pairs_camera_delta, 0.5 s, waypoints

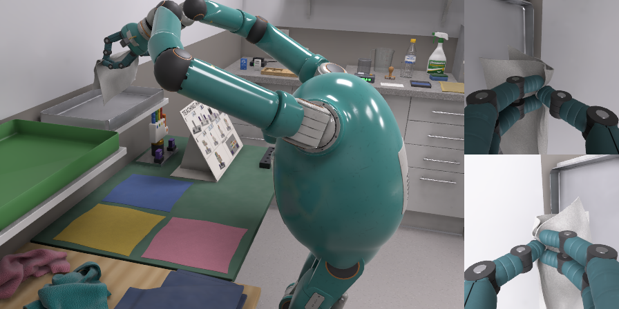R -299 -340 1573, -80 42 42, 52 84 15, 0, tips 0 -6 142, 12 6 144, -12 4 144. L -357 -272 1410, -80 44 41, -53 -84 -14, 0, tips 0 4 142, 12 -6 144, -12 -6 144. Base. Camera 776, 3 -93 -36

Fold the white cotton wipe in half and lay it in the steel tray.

R: position x=-70 y=+0 z=+21 rotation rx=-0.1 ry=-0.2 rz=+0.3 thumb thumb_x=+0 thumb_y=+20 thumb_z=-13 index index_x=+0 index_y=-16 index_z=-8 middle middle_x=+0 middle_y=-16 middle_z=-9 | L: position x=-70 y=+0 z=+21 rotation rx=+0.0 ry=+0.0 rz=+0.1 thumb thumb_x=+0 thumb_y=-19 thumb_z=-12 index index_x=+0 index_y=+17 index_z=-9 middle middle_x=+0 middle_y=+16 middle_z=-9 | base forward=+0 left=+0 turn_left=+0.0
